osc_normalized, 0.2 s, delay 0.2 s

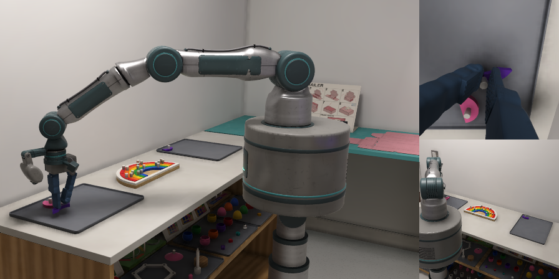R 734 231 802, 0 -1 -100, 61 79 -1, 10. Base. Camera 113 1530 1332, 11 -97 -23, -99 -12 2

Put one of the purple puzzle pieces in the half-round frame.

[-0.003, 0.003, 0.027, 0.000, 0.000, 0.000, 0.83, 0.000, 0.000, 0.000]
